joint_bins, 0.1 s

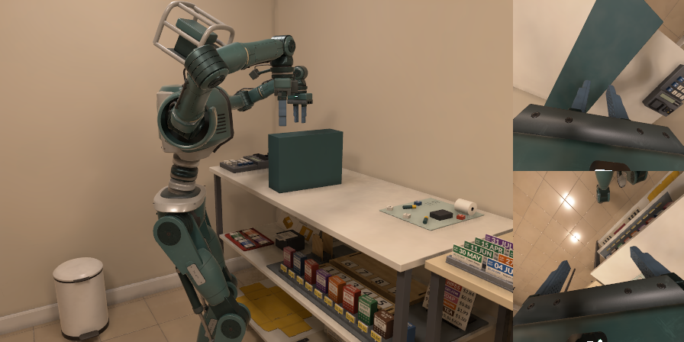R joints 147 55 -116 115 -53 98 -124, 341 -236 398, 0 0 -100, 0 100 0, 110. L joints 81 73 -57 96 89 -114 70, 420 437 307, 1 0 -100, -75 66 -1, 30. Torso joints 470. Base. Camera 341 -1514 562, -6 97 -24, 100 6 -2

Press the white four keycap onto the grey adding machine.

128 128 128 128 128 128 128 255 128 128 128 128 128 128 128 70 128 148 123 122
